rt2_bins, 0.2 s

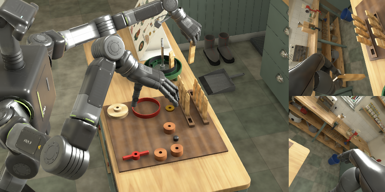R 458 -204 514, 7 -5 -100, 99 9 7, 96, tips 15 -12 123, 21 106 124, 4 106 125, -13 107 122, -28 104 102. L 609 564 236, 22 35 -91, -71 70 10, 0, tips 15 -36 124, 17 -54 125, 6 -45 62, -10 -43 56, -22 -42 51. Base. Camera 502 -1255 1357, -5 79 -62, 100 4 -4

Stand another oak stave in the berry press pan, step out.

0 128 128 128 128 128 128 0 128 128 128 128 128 128 128 128 128 128 128 128 128 128 128 117 161 122 125 124 178 254 128 128 128 128 128 128 128 128 128 128 128 128 128 128 128 128 128 128
